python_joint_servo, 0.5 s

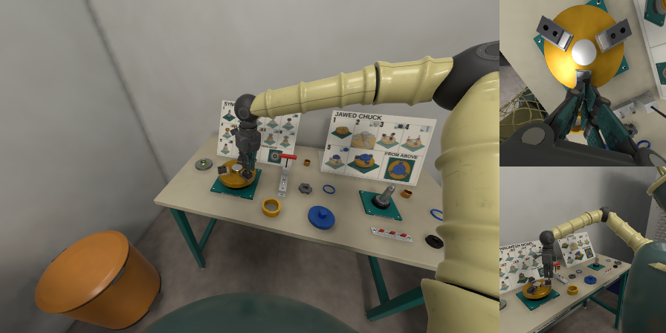R joints 121 25 66 108 -65 -73 -139, 659 27 140, 0 0 -100, 53 -85 0, 6. Torso joints 548. Base. Camera 135 2 567, 77 3 -64, 3 -100 0
arm.servo_j([2.112, 0.432, 1.153, 1.882, -1.142, -1.279, -2.422])
arm.gripper.move(0.006)
torso.move(0.548)
base.move(0.000, 0.000, 0.000)

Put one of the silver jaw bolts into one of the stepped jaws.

arm.servo_j([2.094, 0.431, 1.144, 1.891, -1.165, -1.262, -2.411])
arm.gripper.move(0.000)
